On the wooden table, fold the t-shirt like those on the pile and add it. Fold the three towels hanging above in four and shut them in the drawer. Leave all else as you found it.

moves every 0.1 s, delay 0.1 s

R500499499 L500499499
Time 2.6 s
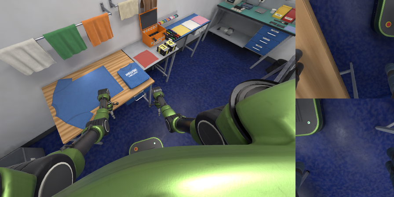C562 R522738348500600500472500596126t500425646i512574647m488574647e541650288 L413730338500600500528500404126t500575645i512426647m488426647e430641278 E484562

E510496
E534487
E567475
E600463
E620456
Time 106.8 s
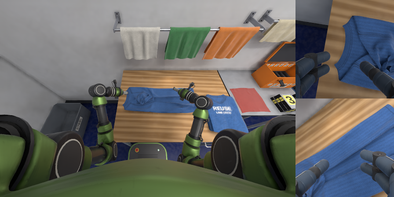C560 R554653354498577564589530466049t500466646i512533647m488532647e551654238 L446663356500590544600497506047t500533645i512469647m488468647e442654254 E500560

R441507491489489493500t500501500i500499500m500499500 L502514532496504502500
R441509491489489493500 L503514530496504502500
R441510492489489493500 L502514530495503501500t500499500i500501500m500501500
R441511492489488493500 L502514529496503501500
R441511493489488493500 L502514528496503501500
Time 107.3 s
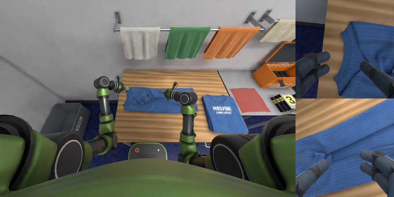C560 R532657351498585552595517475048t500467646i512532647m488532647e554654241 L446669368500592538600500501047t500533645i512469647m488469647e440652267 E500560

R441512493489489493500 L503515526495504501500
R441512494489489494500 L503515524494504501500
R441514494489490496500 L503515522494504501500
R442515495490491497500 L502515521494504501500
R442517495490492498500 L502515521494504501500
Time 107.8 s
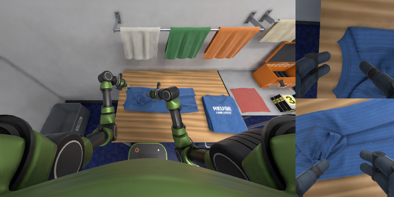C560 R509662348500592539599505488048t500467646i512532647m488532647e552654252 L447675378500595531600501496046t500532645i512469647m488469647e440649279 E500560

R443518495490492499500 L503514520493504501500
R443519495490492499500 L503515519493504501500
R444520495490492499500t500501500i500499500 L504515518493504501500
R445522496490491498500 L504515518493504501500
R445523496490491498500 L504515517493504501500
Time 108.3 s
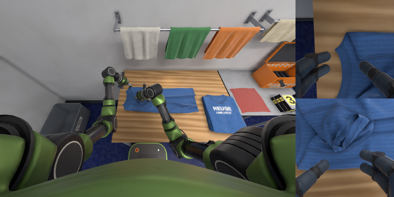C560 R487670346499596526600502498047t500467646i512532647m488532647e545653262 L448681386501598522600501491046t500532645i512469647m488469647e439644289 E500560

R446525497489490498500 L504516516492505501500
R447527497488490498500 L505517514491505501500
R449530498489491498500 L506518512491505501500
R451532498490492498500 L508519510492504501500
R453535498492494498500 L509519508493503501500
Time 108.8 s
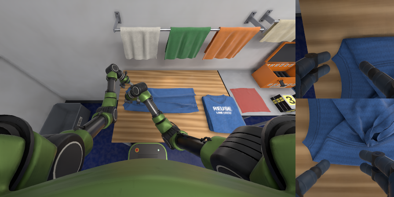C560 R467681345501599512599498510047t500468646i512531647m488532647e535649273 L450688391500599510599501484046t500532645i512469647m488469647e439636301 E500560

R456536498493495498500 L510519507493503500500
R465535498493495499500 L510517505493502500500
R476530498494496499500 L510514503494502500500
R487520499
hold
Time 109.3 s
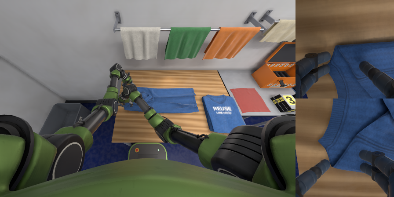C560 R452694344503600502598496517047t500468646i512531647m488532647e525643281 L454695394500600501598500481046t500532645i512469647m488469647e441629310 E500560

hold
L502499499
hold
R501500499
hold
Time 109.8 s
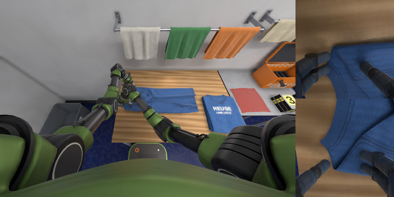C560 R451696344503600501598497518047t500468646i512531647m488532647e524642282 L454696394500600500598500481046t500532645i512469647m488469647e441628312 E500560

hold
hold
L502498498
R502500499
hold
hold
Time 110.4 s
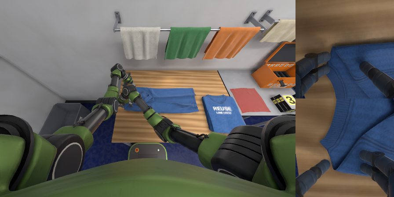C560 R451696344503600501598497518047t500468646i512531647m488532647e524642282 L455696394500600500598500481046t500532645i512469647m488469647e441628311 E500560

R501499499
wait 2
R501500499 L500500499
R501502499 L500501499
R501504499 L500503499
R501505499 L501504499
R501506499 L501505499
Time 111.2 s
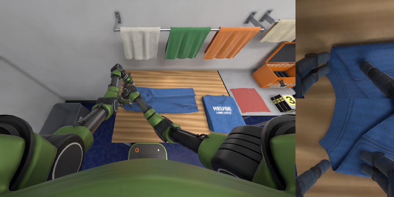C560 R451697344503600501598497518047t500468646i512531647m488532647e524642281 L454697394500600500598500481046t500532645i512469647m488469647e441627312 E500560

R501506499 L501506499
R501506499 L500506498
R501506499 L500506498
R501505499 L500505499
R501504500 L501504499
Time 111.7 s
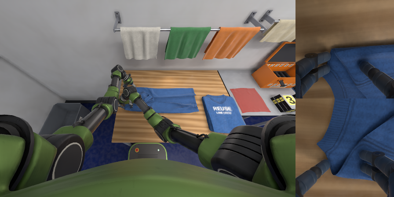C560 R451700344503600501598497518047t500468646i512531647m488532647e524642281 L454699394500600500598500481046t500532645i512469647m488469647e441627312 E500560

hold
Rt500501500i500499500m500499500 Lm500501500
R502502500t500508498i500494499m500494499 L501501498t500494499i500504499m500505499
R503502500t500517495i500487497m500487497 L502501498t500497500i500503500m500503500
Rt500527490i500478494m500478494 L503501498t500487497i500510498m500510498
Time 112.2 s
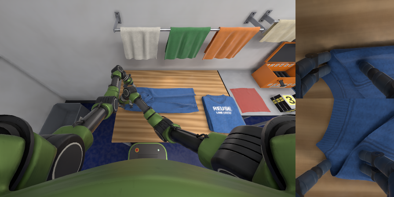C560 R451700345503600501598496518040t500472645i512528646m488529646e524642282 L454700394501600500598499480041t500530645i512471646m488472646e441626313 E500560

R503501499t500528487i500475492m500475492 L503501498t500475492i500519495m500519495
R503500499t500517493i500483495m500483495 L503501498t500467485i500527491m500527491
R504499499t500505500i500493499m500492499 L503500498t500477489i500520493m500520493
R504499499t500499503i500499501m500498501 L503499498t500491498i500511498m500511498
R504500499t500490506i500506503m500505503 L504498498t500498502i500505500m500505500
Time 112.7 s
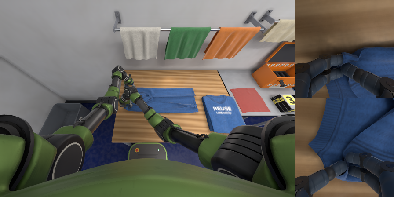C560 R453701345503600501598497518000t500494638i512510643m488511643e524642281 L455701394500600500598500481000t500503636i512492641m488492641e441627312 E500560

R504500500t500483507i500511504m500511504 L504499498t500503504i500500501m500500501
R504500500500500499500t500486506m500510504 L504499498500500501500t500511506i500494503m500493503
R504500500i500509503m500509503 L504499498t500517507i500489504m500489504
R505501499t500498501i500504502m500504502 Li500491503m500491503
Rt500505499i500498500m500498500 L503499498t500511504
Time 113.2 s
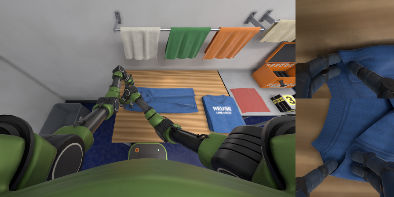C560 R453700345504600501598496518021t500480645i512518646m488517646e525643282 L456700394500600500598500481013t500515644i512485646m488485646e442627312 E500560

R505502499t500512496i500492498m500492498 L504500498t500505502i500499500m500499500
Rt500521490i500484494m500485494 Lt500495499i500506499m500505499
R504501499t500527485i500478490m500478490 L504501498t500485494i500513496m500512496
R503500500t500519490i500483493m500483493 L504501498500500501500t500476488i500520492m500520492
R503500500500499499500t500518490i500484493m500483493 L504500498t500473484i500523489m500523489
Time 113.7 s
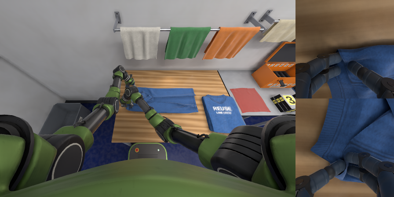C560 R455701345504600501598496518000t500493640i512509643m488509643e525643281 L457700393500600500598500480002t500509642i512490644m488490644e442627312 E500560

R503500499t500521488i500482492m500481491 Lt500481489i500517492m500517492
R504500499m500480490 L503499498
R504501499t500522487i500481491 L504500498t500481489i500516492m500518491
R504501500 Lm500519491
R504502500 L504501498t500480488i500517491
